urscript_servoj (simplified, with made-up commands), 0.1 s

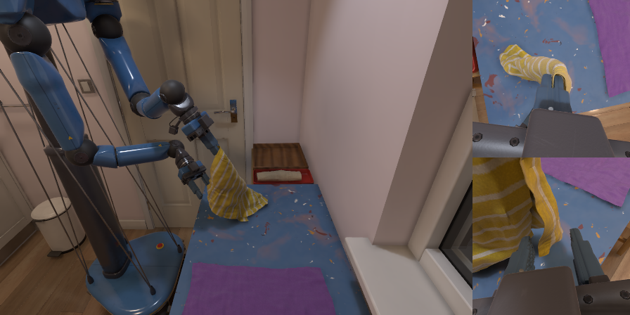R joints -29 -2 86 -60 -73 87, 510 -189 951, 61 -61 -50, -71 -71 0, 46. L joints -47 35 80 -19 -87 21, 567 -209 1136, 54 -12 -83, -36 -93 -10, 2. Torso joints 833. Base. Camera 692 -922 1504, -7 87 -48, 100 6 -5
right: servoj([-0.5084, -0.0380, 1.5044, -1.0545, -1.2771, 1.5233])
right: rq_move(129)
left: servoj([-0.8288, 0.6075, 1.4036, -0.3300, -1.5151, 0.3652])
left: rq_move(250)
set_torso([0.833])
set_base([0.000, 0.000, 0.0000])

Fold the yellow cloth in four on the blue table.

right: servoj([-0.4874, -0.0301, 1.4819, -1.0575, -1.2512, 1.5261])
left: servoj([-0.8288, 0.6076, 1.4037, -0.3299, -1.5149, 0.3661])
left: rq_move(247)
set_base([0.000, 0.000, -0.0003])
